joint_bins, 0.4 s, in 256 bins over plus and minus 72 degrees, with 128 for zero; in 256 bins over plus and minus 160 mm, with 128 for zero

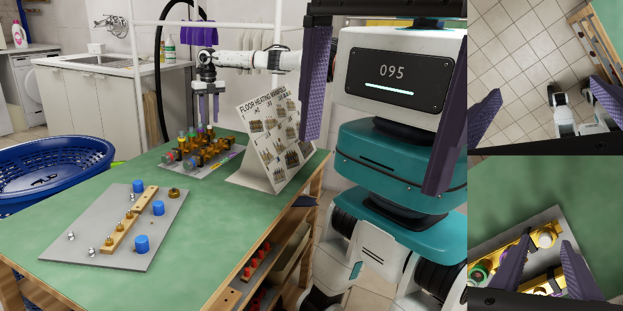R joints 111 113 -104 53 -100 90 -139, 92 -800 906, 0 0 -100, -98 18 0, 45. L joints 116 32 -82 79 -71 115 -127, 474 182 1207, 0 0 -100, 0 -100 0, 128. Torso joints 388. Base. Camera 737 354 1328, -51 -76 -41, -83 55 1

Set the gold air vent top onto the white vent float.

123 128 140 155 128 140 134 90 128 128 128 128 128 128 128 255 128 128 128 128
